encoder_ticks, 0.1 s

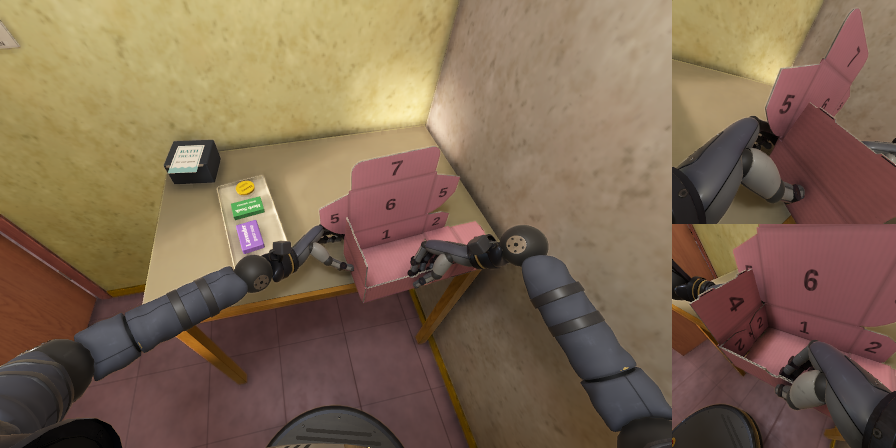R joints 12 34 -19 99 72 -72 1, 443 -149 839, -40 46 -79, 85 51 -13, 0, tips 13 40 124, 19 52 125, 4 53 125, -14 51 121, -27 49 109. L joints 23 35 -58 94 57 -6 52, 504 -3 855, 1 -91 -41, -100 2 -8, 72, tips 15 -3 125, 21 -90 126, 4 -89 125, -13 -90 121, -27 -92 108. Torso joints 739. Base. Head 3 52. Camera 124 6 1443, 61 4 -79, 6 -100 0
2181,2431,1833,3172,2869,1233,2065,0,13,40,124,19,52,125,4,53,125,-14,51,121,-27,49,109,2310,2445,1389,3121,2699,1977,2637,72,15,-3,125,21,-90,126,4,-89,125,-13,-90,121,-27,-92,108,739,0,0,2048,2088,2645

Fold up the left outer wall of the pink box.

2182,2428,1831,3171,2869,1235,2065,0,17,72,108,19,33,115,4,48,123,-13,49,120,-27,49,109,2170,2360,1551,3153,2563,1905,2638,70,16,-4,125,21,-91,126,4,-90,125,-13,-91,121,-27,-93,108,739,0,0,2048,2087,2645
